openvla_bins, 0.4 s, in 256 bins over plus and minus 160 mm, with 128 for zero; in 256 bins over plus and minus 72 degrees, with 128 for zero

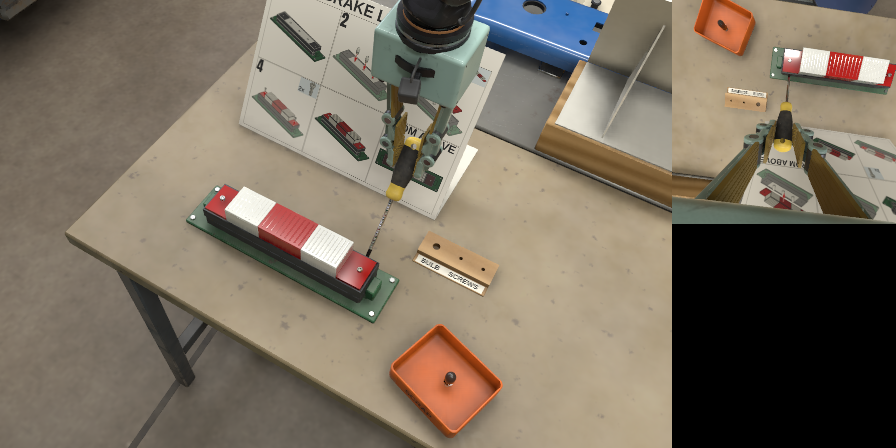R 111 -105 930, -2 54 84, -86 -43 26, 32. Camera 890, 3 -55 -83

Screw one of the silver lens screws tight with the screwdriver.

112 140 93 128 128 128 33
